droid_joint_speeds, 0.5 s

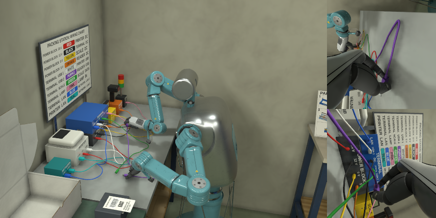R joints 141 -11 -131 128 49 -115 120, 522 -84 95, 67 -56 -49, 71 28 64, 5, tips 14 33 124, 16 60 126, 7 45 65. L joints 137 115 -121 142 -77 51 97, 397 303 15, 60 -3 -80, 4 100 0, 6, tips 15 -32 125, 16 -62 126, 7 -44 74. Torso joints 140. Base. Camera -2 1637 974, 16 -90 -40, -98 -19 4

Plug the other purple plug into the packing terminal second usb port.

[0.00, 0.00, 0.00, 0.00, 0.00, 0.00, 0.00, 1.00, 0.000, 0.000, 0.000, 0.000, 0.000, 0.000, 0.000, 0.000, 0.000, 0.03, -0.18, 0.13, -0.05, 0.20, 0.14, 0.05, 0.94, -0.001, 0.000, -0.002, 0.000, 0.000, 0.000, 0.000, 0.000, 0.000, 0.000, 0.000, 0.000, 0.000]
